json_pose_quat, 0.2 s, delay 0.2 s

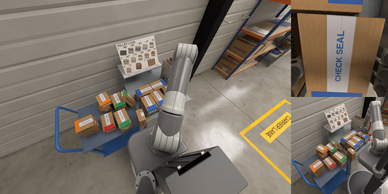R 481 -393 141, 0 0 -100, 4 -100 0, 124, tips 0 -75 176, 30 72 178, 0 72 178, -30 72 178. Base. Camera 5 127 1002, 51 -24 -82, -42 -91 0
{"arm": {"position": [0.481, -0.393, 0.141], "rotation": [0.001, -1.000, -0.021, 0.000], "gripper": 0.124, "thumb": [0.000, -0.075, 0.176], "index": [0.030, 0.072, 0.178], "middle": [0.000, 0.072, 0.178], "ring": [-0.030, 0.072, 0.178]}, "base": [0.000, 0.000, 0.000]}

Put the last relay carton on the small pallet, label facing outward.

{"arm": {"position": [0.479, -0.393, 0.153], "rotation": [0.067, -0.998, -0.021, 0.005], "index": [0.030, 0.073, 0.178]}}
